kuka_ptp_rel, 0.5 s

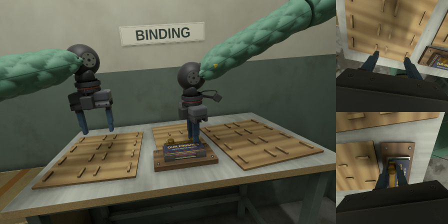R joints 131 34 -129 120 -66 64 162, 641 -103 73, 0 -1 -100, -100 4 0, 23. L joints 99 48 -85 109 100 -99 -132, 724 195 142, 0 0 -100, -25 -97 0, 70. Torso joints 451. Camera 201 147 331, 89 -33 -30, -37 -93 -7

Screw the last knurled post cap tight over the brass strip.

R: GRIP(40.3)
